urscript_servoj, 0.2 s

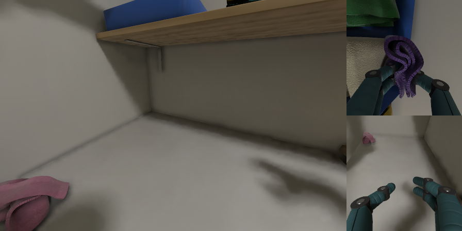R joints 48 83 -48 103 137 -51 11, 451 -226 981, 16 80 -58, 99 -11 12, 35, tips 0 -26 146, 12 25 146, -12 26 147. L joints 128 61 -108 67 92 -45 -141, 728 275 1288, 84 1 -55, 55 1 84, 4, tips 0 14 145, 12 -8 148, -12 -7 147. Torso joints 483. Base. Head 26 24. Camera 191 40 1073, 82 40 -41, 43 -90 0
servoj([0.8403, 1.4495, -0.8322, 1.7947, 2.3918, -0.8850, 0.1889]) # right
rq_move(185) # right
set_thumb([0.000, -0.026, 0.146]) # right
set_index([0.012, 0.025, 0.146]) # right
set_middle([-0.012, 0.026, 0.147]) # right
servoj([2.2346, 1.0599, -1.8930, 1.1698, 1.6097, -0.7863, -2.4538]) # left
rq_move(246) # left
set_thumb([0.000, 0.014, 0.145]) # left
set_index([0.012, -0.008, 0.148]) # left
set_middle([-0.012, -0.007, 0.147]) # left
set_torso([0.483])
set_base([0.000, 0.000, 0.0000])
set_head([0.4498, 0.4209])

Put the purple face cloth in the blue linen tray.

rq_move(184) # right
set_thumb([0.000, -0.027, 0.146]) # right
servoj([2.2320, 1.0590, -1.8902, 1.1726, 1.6207, -0.8012, -2.4594]) # left
rq_move(255) # left
set_thumb([0.000, 0.001, 0.141]) # left
set_index([0.012, 0.004, 0.143]) # left
set_middle([-0.012, 0.004, 0.143]) # left
